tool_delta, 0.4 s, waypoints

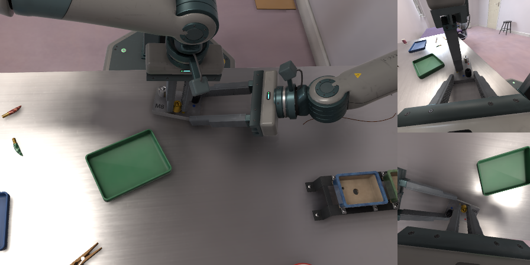R 43 638 376, 0 100 0, -100 0 -9, 18. L 89 654 384, -89 44 13, 14 0 99, 60. Camera 672, 12 89 44, 99 -14 0

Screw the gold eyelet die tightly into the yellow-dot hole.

R500501500499501616482 L500500500500500500490
